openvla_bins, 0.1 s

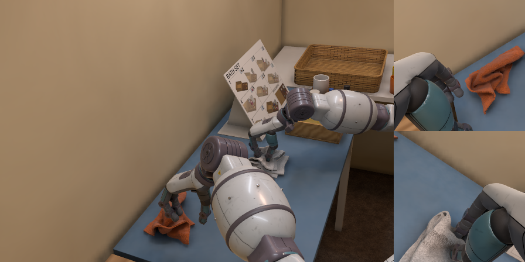R 232 89 1520, 5 86 52, -88 -21 42, 6, tips 20 38 153, 28 65 155, 6 64 155. L -19 221 1119, 8 86 50, 91 14 -38, 52, tips 21 -22 153, 30 -94 155, 6 -94 155. Camera 1693, -8 -86 -50

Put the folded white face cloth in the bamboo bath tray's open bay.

129 126 126 128 128 128 0 128 128 128 128 127 128 128 127 127 128 128 128 128 128 128 111 128 128 128 128 128 128 128 128 128
